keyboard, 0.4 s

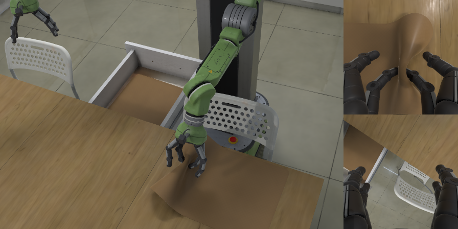R -573 866 1205, 2 99 -15, -99 0 -14, 126, tips 18 -74 147, 18 74 147, -18 74 147, -18 -74 147. L -54 1078 746, -22 87 -44, -90 0 44, 80, tips 18 49 147, 18 -48 147, -18 -9 147, -18 9 146. Camera 1904, -7 74 67, 100 9 0

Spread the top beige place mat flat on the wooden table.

L> a1 f39 w1
